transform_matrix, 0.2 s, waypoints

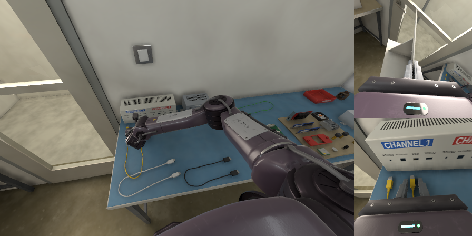R 659 -46 18, 81 -16 -56, -19 -98 0, 27. L 438 571 378, 77 -3 -63, 25 -91 34, 3. Base. Head -25 46. Camera 128 -30 598, 63 -29 -72, -42 -91 0
right matrix: 0.551 -0.190 0.813 0.659 -0.109 -0.982 -0.156 -0.046 0.828 -0.003 -0.561 0.018; gripper: 0.027
left matrix: 0.582 0.247 0.774 0.438 0.420 -0.907 -0.027 0.571 0.696 0.341 -0.632 0.378; gripper: 0.003
base: 0.000 0.000 0.000
head: -0.435 0.802

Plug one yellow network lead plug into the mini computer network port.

right matrix: 0.550 -0.190 0.813 0.659 -0.111 -0.982 -0.155 -0.046 0.828 -0.005 -0.561 0.018; gripper: 0.002
left matrix: 0.581 0.246 0.776 0.437 0.421 -0.907 -0.028 0.570 0.697 0.343 -0.630 0.379; gripper: 0.000
